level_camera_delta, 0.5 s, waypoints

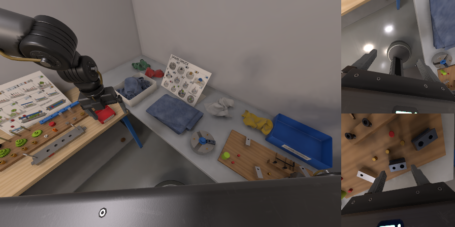R 590 681 38, 0 100 0, 62 0 -78, 68. L -259 392 293, 0 100 0, 96 0 28, 110. Base. Camera 761, 0 80 60, 100 0 0

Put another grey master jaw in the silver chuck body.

R499532501500501499500 L500500500 B500500500
